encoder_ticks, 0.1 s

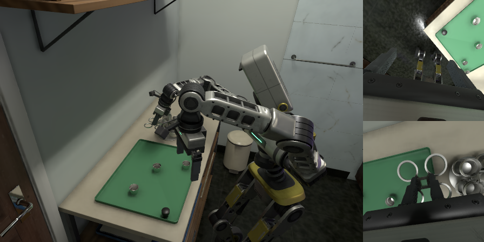R joints 117 78 -107 110 -102 88 66, 445 -420 180, 32 -22 -92, -57 -82 0, 24. L joints 142 14 -134 52 -36 104 -155, 495 176 402, 0 0 -100, 0 -100 0, 110. Torso joints 387. Base. Camera 706 674 869, -30 -80 -52, -94 33 5
3384,2934,832,3301,885,3046,2795,24,3667,2208,527,2639,1634,3236,280,110,387,0,0,2048

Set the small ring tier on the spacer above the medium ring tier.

3415,3038,864,3329,887,3094,2704,14,3667,2208,527,2640,1634,3236,281,110,387,0,0,2048
